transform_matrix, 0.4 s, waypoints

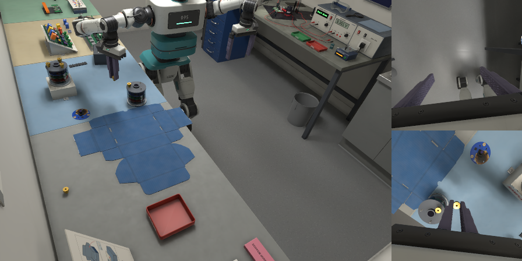R 352 -490 157, 0 0 -100, -85 -53 0, 18. L 491 155 235, 0 0 -100, 0 -100 0, 128. Base. Camera 1541 -822 948, -59 44 -68, 50 86 11
right matrix: 0.531 -0.847 0.002 0.352 -0.847 -0.531 0.001 -0.490 0.000 -0.002 -1.000 0.157; gripper: 0.018
left matrix: 1.000 0.001 0.000 0.491 0.001 -1.000 0.000 0.155 0.000 0.000 -1.000 0.235; gripper: 0.128
base: 0.000 0.000 0.000

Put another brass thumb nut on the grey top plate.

right matrix: 0.863 -0.504 0.008 0.395 -0.504 -0.863 0.003 -0.421 0.006 -0.006 -1.000 0.162; gripper: 0.000
left matrix: 1.000 0.001 0.000 0.491 0.001 -1.000 -0.001 0.155 0.000 0.001 -1.000 0.235
